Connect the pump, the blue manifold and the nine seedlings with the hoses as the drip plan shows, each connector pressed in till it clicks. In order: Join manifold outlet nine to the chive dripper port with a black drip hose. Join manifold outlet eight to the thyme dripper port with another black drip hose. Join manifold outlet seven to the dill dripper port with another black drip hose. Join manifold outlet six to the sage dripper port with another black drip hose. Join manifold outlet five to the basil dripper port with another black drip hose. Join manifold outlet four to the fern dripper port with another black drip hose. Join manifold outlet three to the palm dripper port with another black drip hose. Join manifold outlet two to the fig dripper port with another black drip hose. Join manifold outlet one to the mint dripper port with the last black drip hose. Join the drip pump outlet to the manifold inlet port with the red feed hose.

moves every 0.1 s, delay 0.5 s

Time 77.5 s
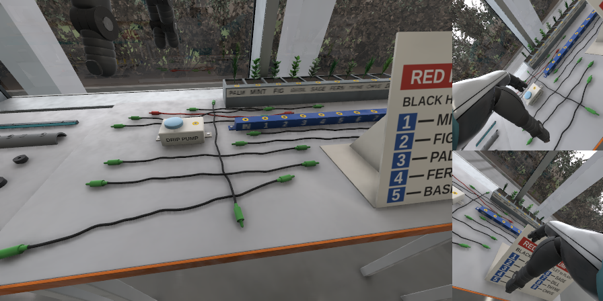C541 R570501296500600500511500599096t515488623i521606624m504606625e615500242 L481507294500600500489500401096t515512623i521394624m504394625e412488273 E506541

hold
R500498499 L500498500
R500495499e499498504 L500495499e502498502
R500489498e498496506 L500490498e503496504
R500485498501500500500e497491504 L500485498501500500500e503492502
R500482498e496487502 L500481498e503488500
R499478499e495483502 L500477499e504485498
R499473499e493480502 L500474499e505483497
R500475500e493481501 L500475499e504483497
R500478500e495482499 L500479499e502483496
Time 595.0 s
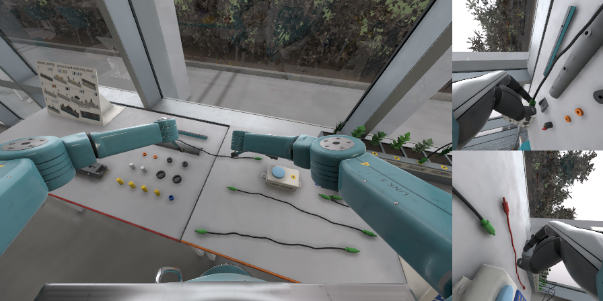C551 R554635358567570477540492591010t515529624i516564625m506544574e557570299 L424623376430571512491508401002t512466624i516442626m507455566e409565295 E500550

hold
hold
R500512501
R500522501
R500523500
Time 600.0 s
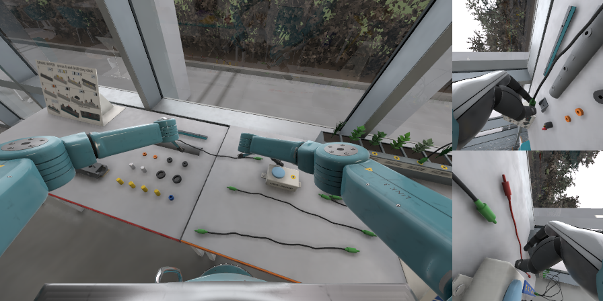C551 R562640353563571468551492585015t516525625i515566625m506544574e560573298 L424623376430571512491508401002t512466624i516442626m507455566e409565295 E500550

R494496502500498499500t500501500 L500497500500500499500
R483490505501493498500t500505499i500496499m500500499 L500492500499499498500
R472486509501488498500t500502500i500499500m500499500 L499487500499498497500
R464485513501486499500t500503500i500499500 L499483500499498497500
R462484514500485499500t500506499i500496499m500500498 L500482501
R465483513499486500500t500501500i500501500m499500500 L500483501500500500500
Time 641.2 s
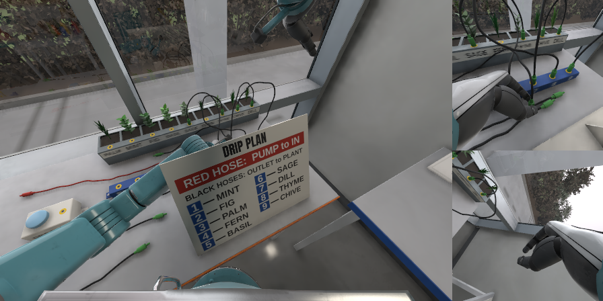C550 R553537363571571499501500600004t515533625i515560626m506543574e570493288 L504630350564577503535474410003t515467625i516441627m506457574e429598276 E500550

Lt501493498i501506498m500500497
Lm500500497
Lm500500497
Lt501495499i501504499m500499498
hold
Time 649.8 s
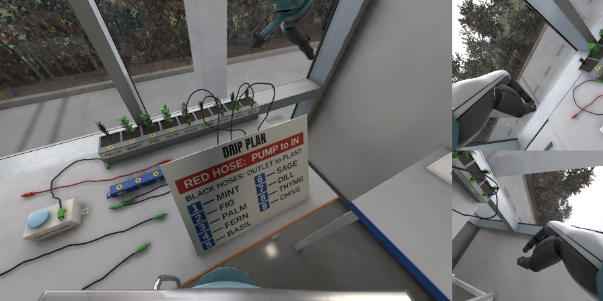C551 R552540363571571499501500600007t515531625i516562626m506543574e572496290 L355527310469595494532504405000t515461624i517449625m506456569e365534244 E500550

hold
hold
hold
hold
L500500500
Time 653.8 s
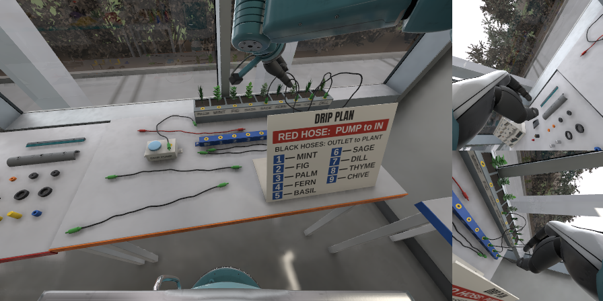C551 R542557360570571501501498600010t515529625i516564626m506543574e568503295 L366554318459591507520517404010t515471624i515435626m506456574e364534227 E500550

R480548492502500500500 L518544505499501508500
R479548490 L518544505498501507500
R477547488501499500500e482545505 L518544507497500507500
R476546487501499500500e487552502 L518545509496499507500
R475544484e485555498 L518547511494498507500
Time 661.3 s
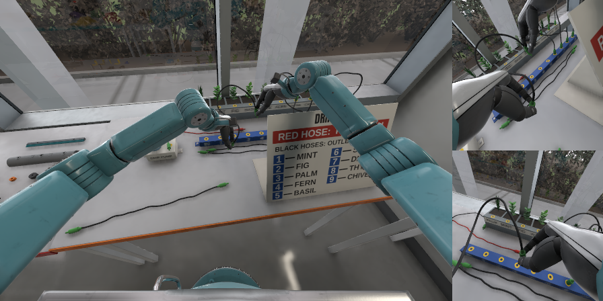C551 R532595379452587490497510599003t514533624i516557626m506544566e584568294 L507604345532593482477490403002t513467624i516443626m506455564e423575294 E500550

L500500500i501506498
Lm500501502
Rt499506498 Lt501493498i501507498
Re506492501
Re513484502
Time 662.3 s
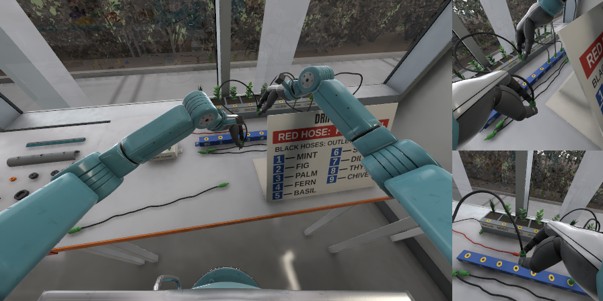C551 R533596380447584493501509600003t513533624i516557626m506544566e586569294 L514604345539590482476491403003t515467625i516443626m506456565e428577294 E500550

Re505477503
Rt502506499e503478503
Re502477503
Re500477503
Re498478503
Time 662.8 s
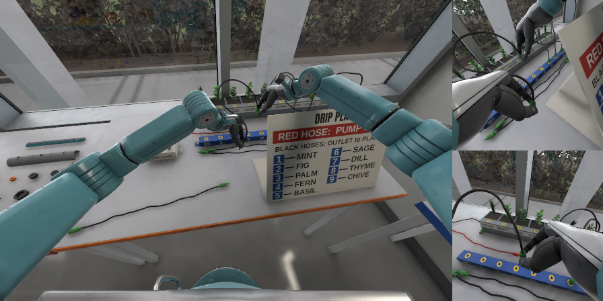C551 R533596380447584493501509600002t512533624i516557626m506544566e592557295 L514604345539590482476491403003t515467625i516443626m506456565e428577294 E500550

Re496478503
Re495479503
Re494480503
Re493481502
R500500500
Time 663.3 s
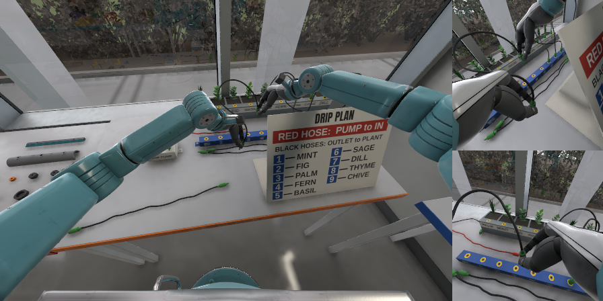C551 R533596380447584493501509600003t513533624i516557626m506544566e594545296 L514604345539590482476491403003t515467625i516443626m506456565e428577294 E500550

Re497494501
hold
hold
hold
hold
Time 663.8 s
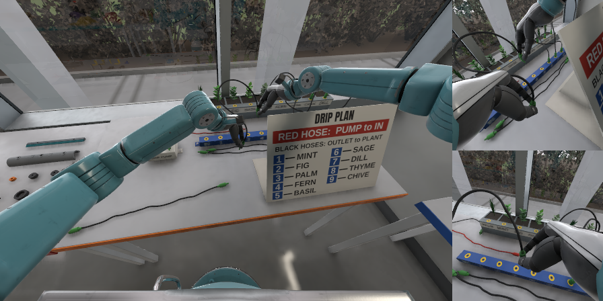C551 R533596381447584493501509600003t513533624i516557626m506544566e591534297 L514604346539590482476491403003t515467625i516443626m506456565e428577294 E500550

hold
B502497502
B509489509
B518478517
B526468525
B532461532
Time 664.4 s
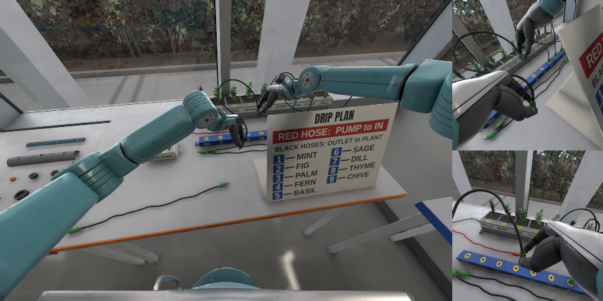C551 R533596380447584493501509600003t513533624i516557626m506544566e591533298 L514604345539590482476491403003t515467625i516443626m506456565e428577294 E500550

B536456536
B537455536
B535458534
B531464530
B524471524
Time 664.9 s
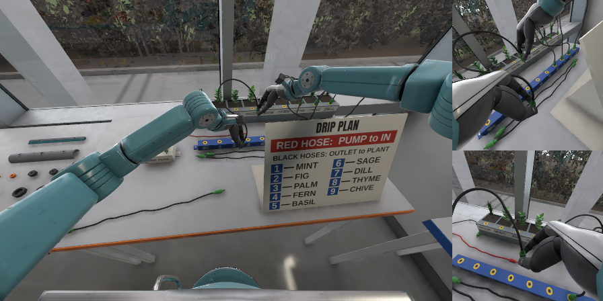C551 R533596380447584493501509600003t513533624i516557626m506544566e589533295 L514604345539590482476491403003t515467625i516443626m506456565e426577293 E500550

B515481515
B506492506
hold
hold
hold
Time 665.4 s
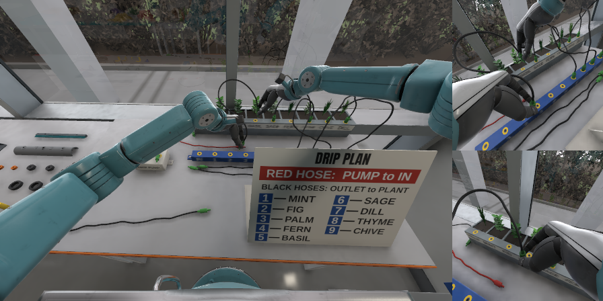C551 R533596380447584493501509600003t513533624i516557626m506544566e589533295 L514604345539590482476491403003t515467625i516443626m506456565e426577293 E500550

hold
hold
hold
hold
R500495499503502507500 L511497500499503497500
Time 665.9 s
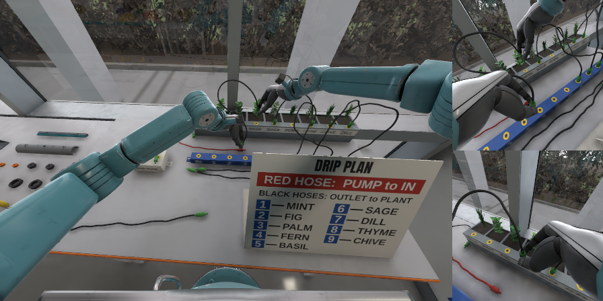C550 R533596380447584493501509600003t513533624i516557626m506544566e591533298 L514604346539590482476491403003t515467625i516443626m506456565e428577294 E500550

R500490498505505514500 L522493501499506494500
R502489498506506517500 L528491501499508492500
R502489499506506518500 L528491500499508492500
R502490499506507518500 L527491500498507491500
R505492500505508517500 L525490499498506490500
R511497503504509514500 L522491497498503487500
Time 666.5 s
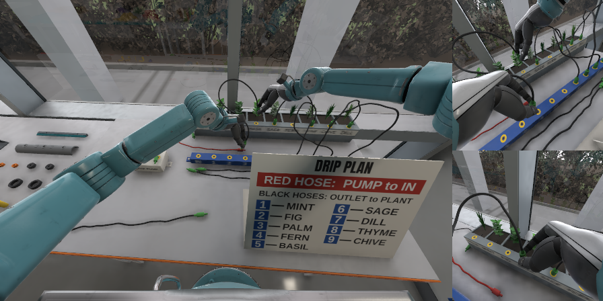C551 R533594380441581496502506600003t513533624i516557626m506544566e592533297 L517603345541589480473491404003t515467625i516443626m506456565e429577294 E500550

R515503506502510510500 L520495497498499485500
R512510509499508499500 L523509502499494488500
R508516511496505489500 L527525507501489493500
R505521511495503486500t500508498 L526536507502489496500t501492498i501508497m500500501
R502527509496501487500t500509498i501492498 L522539506502491498500t501491498i501509497m500499500e518510491
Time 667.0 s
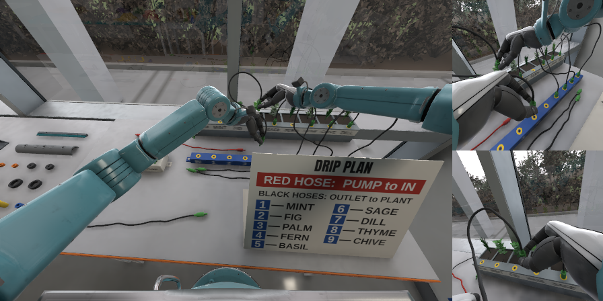C551 R534588381420559513515498599003t513533624i516557626m506544566e602538291 L531598345552581471459494409003t515467625i516443626m506456565e438577296 E500550

R498529506498501491500t500510497i501491497m500501499 L516537503501494499500t501490497i501510496m500499499e510502497
R496528504t501508498m500501498 L510531502t501488497i502511497m500499498e506497501
R496516502t502506499i501492498 L504519500t501487496i502512496m500500498e502498501
R499506500i501493498m501500500 L501507500500499500500t501491498i501509498
R500500500500500499500m500499501 Lt501493498i501507498
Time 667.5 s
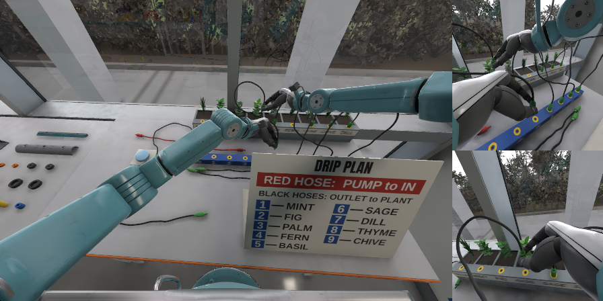C551 R539596386427566519525500597002t513533624i516557626m506544566e597532295 L545607347567571479471499404002t515467625i516443626m506456566e446584290 E500550

Lm500500501
Ri501494498m500500501 Lt501492498m500500502
Li501508497
hold
L499500499
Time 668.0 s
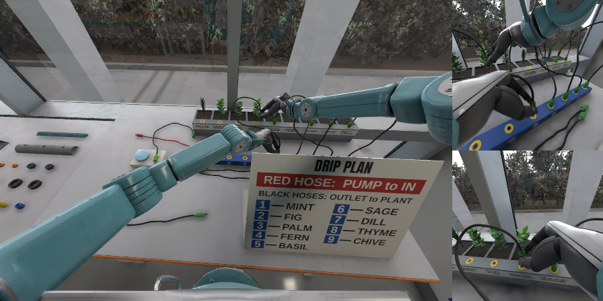C551 R538605387431570518526500597003t512533624i516557626m507545564e589535298 L548618348568571482475500403003t515467625i516443626m507455563e450584290 E500550

hold
hold
hold
hold
hold
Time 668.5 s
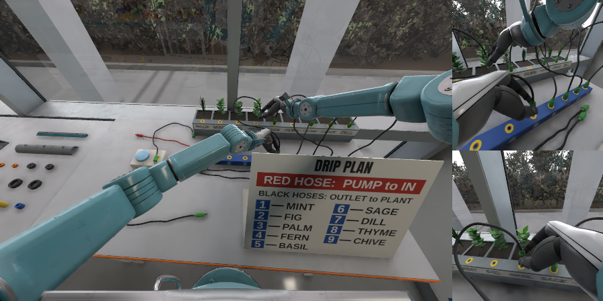C551 R538605387432571518526500597003t512533624i516557626m507544565e589535299 L548618348568571482475500403003t515467625i516443626m507455565e450584290 E500550

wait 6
R496506502498500503500t502508498i501492498 L505504500506500502500t501490497i502509497e502498501
R493512504497500505500t502509497i502491497m500500499 L508507500510500504500t501489497i502510497m500500499e504497501
R496514503497500504500t502510497i502489497m500500498 L507508500509500503500e504498501
R498510501t502509497i502490497 L504508500505500502500t501489497m500500498e503498500
R499508500500500501500i501491497 L501508499e502498501
R500507500 L500507499e500498501
R501508500 L500507500e500498502
R500506500 L500506500e500497502
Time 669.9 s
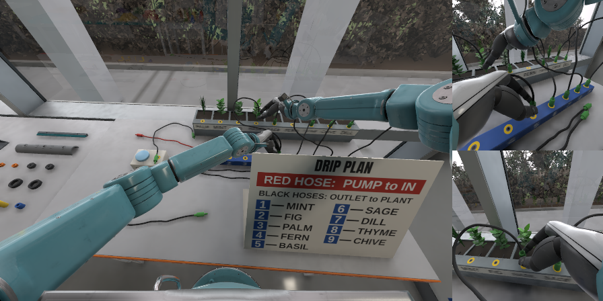C551 R536608388429569517526503597002t512534624i516557626m507544565e590541298 L550620348566574488475506403003t515467625i516443626m507455565e450584290 E500550

R499506499 L499505500e499497502
R499506498t502511497i502489496m500501499 L499505500t500488497i501512496m500500499e499498502
Rt502513496i502487495 Lt500486496i501514495
Rt502515496i502486495 L500504501t500485495i502515494
Rt502517495i502484494 Lt500483494i503517493
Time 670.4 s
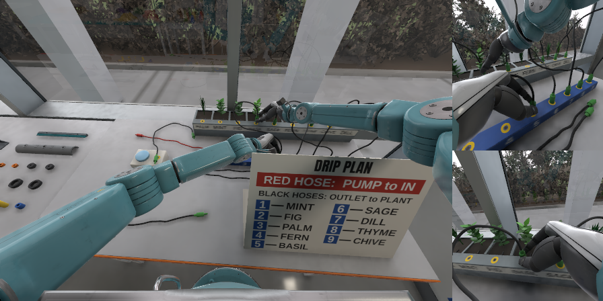C551 R536612388428568516525504597002t513534624i516557626m507544564e590548298 L551624348565575491475510404002t515467625i516443626m507455563e451583291 E500550

Rt502519494i502483493 L500503500t500481494i503519493
Ri503481492 Lt501480493i504520492
R499505499t503520492i504480491 Lt501478492i504522491
R499508499t504525490i505475489 L499506500t501473489i504527487
R499511498t504526489i504475488 L499508501i499527486e501499500
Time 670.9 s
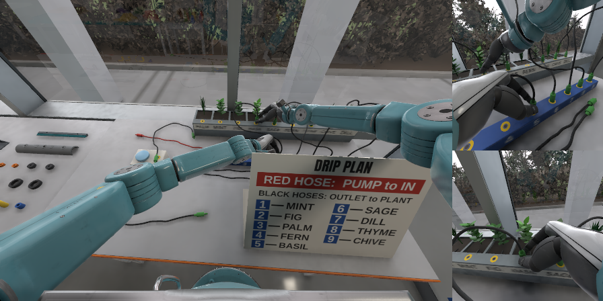C550 R536613388428568516525504597002t513534624i517556626m507545563e590548298 L550625348565575491475510404002t517466625i516443626m507455563e451582292 E500550

R499511498 L499509501e501499501
R499509498 Le501500500
R499506499 L500504501
R499502500t503522491i504478490 L501501501i504527487e500496503
R499501501t501509497i502490497 L501500501t501478491i503522490m500500502e500494504
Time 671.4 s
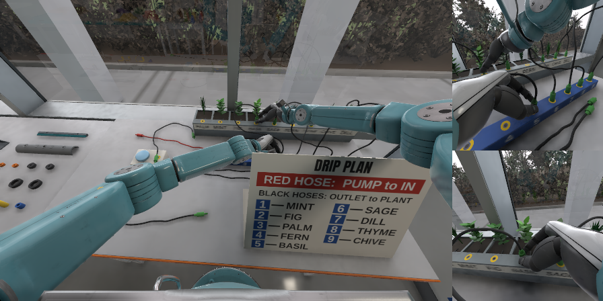C550 R536613388428567516525504597001t513534624i517556626m507545563e590549298 L550625348565575491475510404001t517465625i519443626m507455562e451582292 E500550

R499501500t500499500i499500500 Lt499491496i500507496m500503504e500495503
Ri499501500 Lt499503499i500495499m500501507
Rt500499500i499502500 Lt498505500i499492500m500500509
Rt501498500i500502500 Lt498505500i499492500
Rt501496500i500505499m500500501 Lm499500505
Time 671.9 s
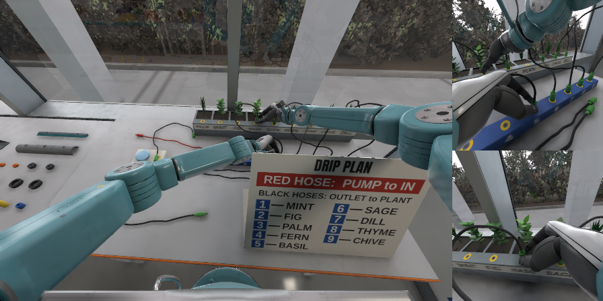C550 R536613388428568516525504597001t513535624i516557626m507545563e590549298 L550625348565575491475510404001t517466625i517444626m507455562e451580293 E500550

Rt501495500i499506499m500501503 Lt500501500i500499500
Rt501497500i499504499m500498506
Rt501500500m499498508
hold
Rm499501504
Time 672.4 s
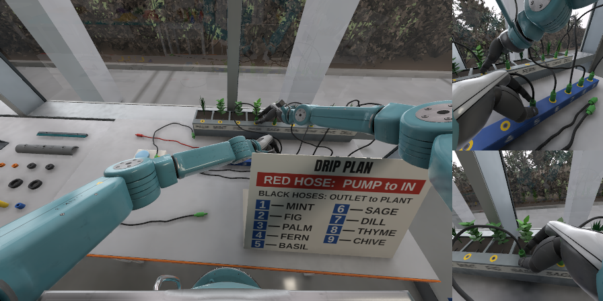C551 R536614388428568516525504597005t513532624i516559626m507545563e590549298 L550625348565575491475510404008t515470624i515437625m507456572e451579293 E500550

Rm500500502
Rm500500502
Rm500500502
hold
R500497500m500500501 L500497500
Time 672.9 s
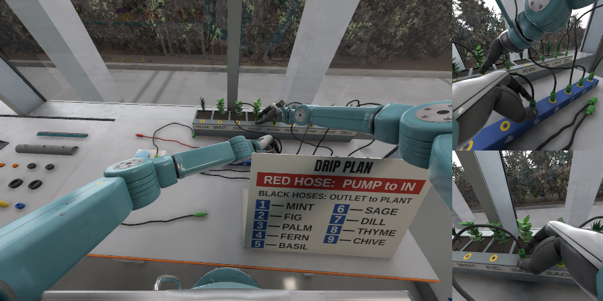C551 R536614388428568516525504597010t514529624i515564625m506543571e590549298 L550625348565575491475510404010t515471624i515435625m506457574e451579293 E500550

R500489501 L501491500e497491506
R499485501 L501488500e497488508
R500489501 L501492500e498492505
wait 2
Rt501504500i501497500 L500500500t500496500i500504500
Ri501496500 Lt500495500i500505500
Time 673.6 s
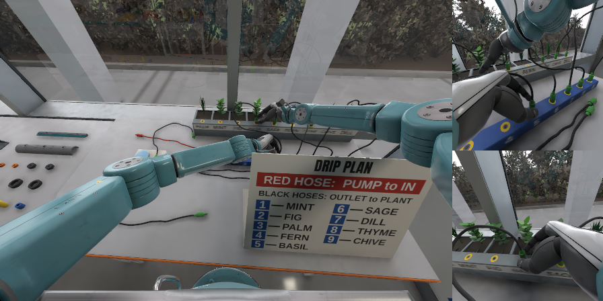C551 R536612388428568516525504597010t514529624i515564625m506544574e590547298 L551624348565575491475510404010t515471624i515435625m506457574e450578294 E500550

Ri500496500 Li500505500
Rt500503500i500496500 Lt500496500i500505500
Rt500503500i500496500 Lt500496500i500504500
Rt500503500i500496500 Lt500499499i500503499
Rt500501500i500499500 Lt501487496i502514495m500500498
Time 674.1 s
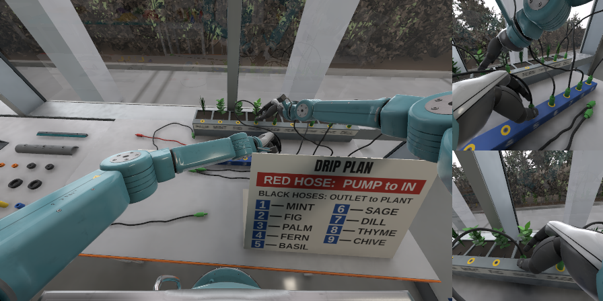C551 R536609388428567516525504597009t515530624i515564625m506543574e590545298 L551622348565575491475510404009t515470624i515436625m506457574e450576295 E500550

Rt501514496i502486495m500500499 Lt502482494i504519493m501500497
Rt500502500i500499500m500500501 Lt501486496i502514495
Rt501510496i502490496m500500499 Lm500500497
Rt502522491i504478490m500500497 Lt500488496i499512495m500500497
Rt503527487i505473486 Lt501490496i502510496m500500497
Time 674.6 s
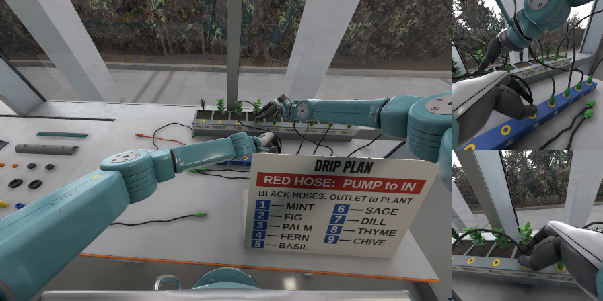C551 R536609388428567516525504597000t515535624i516558625m506544574e591545298 L551622348565575491475510404000t515465624i516443626m506457574e450576295 E500550

R500501500t503526488i505474487m500500497 Lt501491497i502509497m500500497
R501503499t502524489i504476488m500500497 L499503500t501492497i501508497m500500497
R501505499t502523490i504478489m500500497 L498505500t501492498m500500497
R501509498t502520492i504480491m500500497 L498508501m500500497
R501511498t502518493i503482492m500500497 L498510501t501490497i502509496m500500497
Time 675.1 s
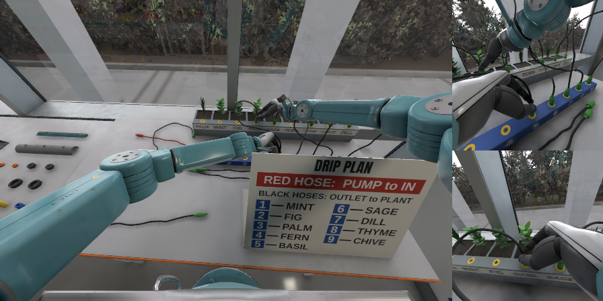C551 R536609388428567516525504597000t516538623i517555625m506544573e591545298 L551621348565575491475510404000t515462624i516446625m506457570e450576295 E500550

Rt501516494i503484493m500500497 Li502510496
Rt501515495i502485494m500500497 Lt500488496i502512496m500499498
R500508500t499514495i499486494m500500497 Lt500485495i502516494
Rm500501498 Lt500482493i503518492m500499499
Rm500501498 Lt500485494i503516493
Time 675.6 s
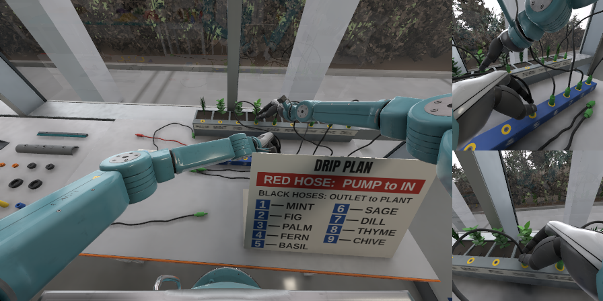C550 R536609389428567517526504597000t516538623i516554625m506544568e591546298 L551622348566575491475511404000t516463624i516446625m507456566e450576296 E500550

Lt500487495i503514494
Lt499488496i502513495
R500511498 L499509501
R501514497 L499512501
R501517496 L498515500
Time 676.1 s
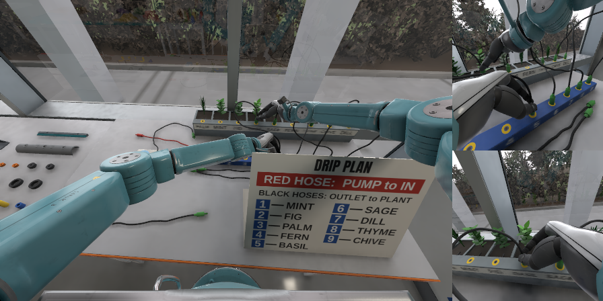C550 R536610389428567517526503597000t516538624i517555625m506544564e591547298 L550622348566575491475511404000t517461624i516445625m507455563e449576296 E500550

R500519496 L498518500
R499520497 L497520501
R498518497t499509497i501492497m500500501 L497521500t498490496i502512495
R498519496t498504499i500497499m500500503 L496521500t497490497i502512496
Rm500499504
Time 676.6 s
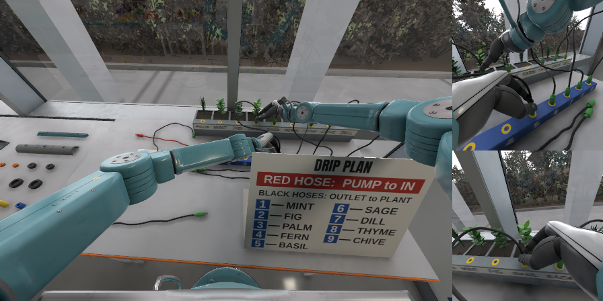C550 R536610389427567517526503597000t516538624i516555625m506545563e591547298 L551622348566574491475511404000t518461623i516445625m507455563e450577296 E500550

Rm500499504 Lt498487495i503515494
hold
Rm500500503 Lt497490496i502513495
R497517497 L497515501t496491497
R498509499t498501499i500501500m500500502 L499507501t495495498i499508497m500500503
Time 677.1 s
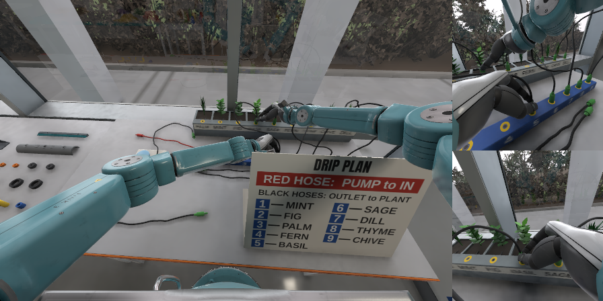C550 R537612389427566518526502596000t518538624i517553624m506545564e592549298 L551624348567574491475512404000t519461623i516445625m507455563e450578295 E500550

R498500500t497495500i499508501m500499503 L500500500t495504500i498498499m500501506
R498498501t497490500i498512501m500499504 L500498500t495510501i498491500m500503509
R498495500t498495501i499508502 L499496501t495505501i498495500m500501505
R503482499t499494501i499506501m500500502 L495484501500500501500t496508501i498492501
R508468497500500498500m500501502 L490471501500500501500t499504500i498494500m500500502e484484510
